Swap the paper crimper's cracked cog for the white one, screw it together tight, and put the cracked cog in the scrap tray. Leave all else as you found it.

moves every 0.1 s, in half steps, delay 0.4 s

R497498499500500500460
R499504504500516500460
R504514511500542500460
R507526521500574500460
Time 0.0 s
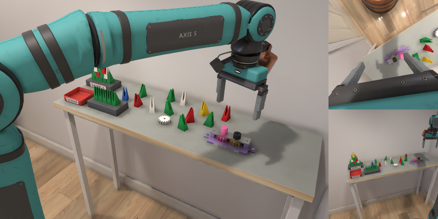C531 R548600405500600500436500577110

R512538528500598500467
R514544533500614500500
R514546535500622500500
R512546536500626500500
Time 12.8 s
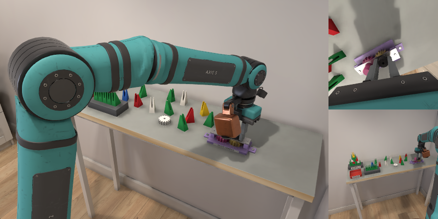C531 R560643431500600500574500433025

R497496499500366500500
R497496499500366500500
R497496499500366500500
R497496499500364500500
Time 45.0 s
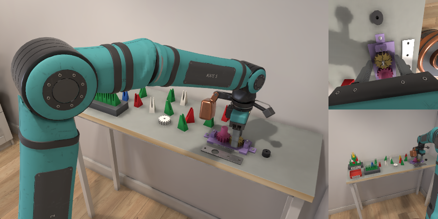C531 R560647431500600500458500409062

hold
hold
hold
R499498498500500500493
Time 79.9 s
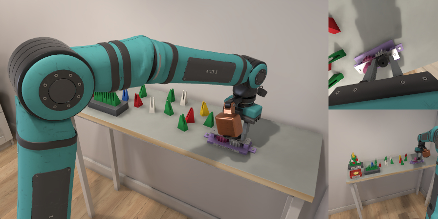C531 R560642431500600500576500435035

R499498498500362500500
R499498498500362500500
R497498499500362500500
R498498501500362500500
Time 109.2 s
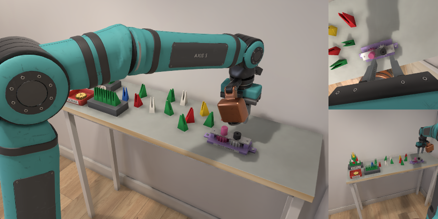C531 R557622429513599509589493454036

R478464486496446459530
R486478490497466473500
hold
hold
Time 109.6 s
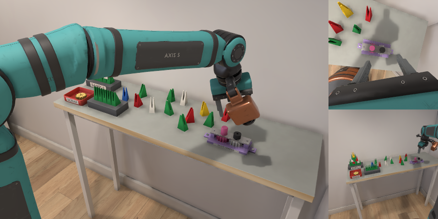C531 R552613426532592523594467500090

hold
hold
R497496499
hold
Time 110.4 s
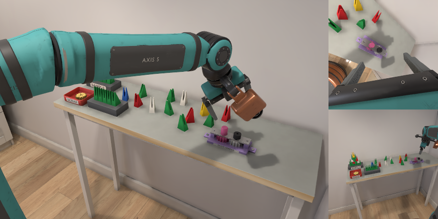C531 R550610425541587529587453518110

hold
hold
hold
hold
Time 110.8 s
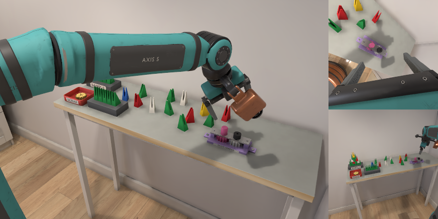C531 R550610425541587529587453518110

done
